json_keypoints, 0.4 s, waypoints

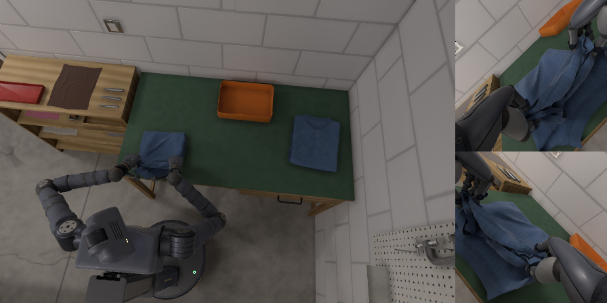R 498 -80 860, 14 4 -99, 96 24 14, 4, tips 15 46 123, 22 64 125, 4 66 125, -12 60 122, -28 61 109. L 498 124 859, 14 -4 -99, -96 24 -15, 0, tips 16 -31 123, 21 -47 124, 4 -46 125, -12 -47 122, -27 -49 109. Base. Camera 25 -410 2361, 36 2 -93, 7 -100 0
{"right": {"points": [481.2, -84.0, 978.5, 486.0, -82.7, 858.0, 509.2, -76.8, 861.4], "thumb": [15.1, 46.0, 122.9], "index": [21.8, 64.3, 125.2], "middle": [4.5, 66.2, 125.0], "ring": [-12.3, 60.3, 122.0], "little": [-27.8, 60.9, 109.4]}, "left": {"points": [480.5, 128.3, 977.3, 488.0, 126.3, 857.1, 507.4, 121.5, 860.1], "thumb": [15.7, -31.4, 122.9], "index": [21.1, -46.8, 124.5], "middle": [4.2, -46.4, 125.2], "ring": [-12.3, -47.3, 122.1], "little": [-27.3, -48.5, 109.3]}, "base": [0.0, 0.0, 0.000]}

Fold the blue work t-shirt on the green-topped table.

{"right": {"points": [487.4, -85.2, 999.8, 495.8, -83.3, 879.7, 515.3, -78.3, 882.9], "thumb": [21.7, 83.6, 97.6], "index": [20.0, 39.9, 115.3], "middle": [4.5, 53.4, 119.9], "ring": [-12.1, 59.4, 121.8], "little": [-27.7, 61.0, 109.4]}, "left": {"points": [487.3, 129.9, 998.0, 496.8, 127.5, 878.0, 515.9, 122.7, 881.3], "thumb": [20.5, -70.6, 102.7], "index": [17.8, -23.6, 111.7], "middle": [5.3, -34.2, 118.2], "ring": [-12.2, -47.6, 121.8], "little": [-27.1, -49.2, 109.3]}, "base": [-0.1, 0.0, 0.000]}
